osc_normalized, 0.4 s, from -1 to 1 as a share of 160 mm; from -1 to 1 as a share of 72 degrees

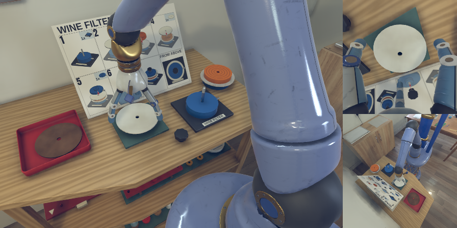R 507 -7 70, 1 0 -100, 92 40 0, 142, tips 0 -82 147, 71 41 146, -70 41 146. Base. Camera 64 228 526, 54 -46 -70, -65 -76 0

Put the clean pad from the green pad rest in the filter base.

[-0.006, 0.007, -0.153, 0.000, 0.000, 0.000, -1.00, 0.000, 0.000, 0.000, 0.000, 0.000, 0.000, 0.000, 0.000, 0.000, 0.000, 0.000, 0.000]
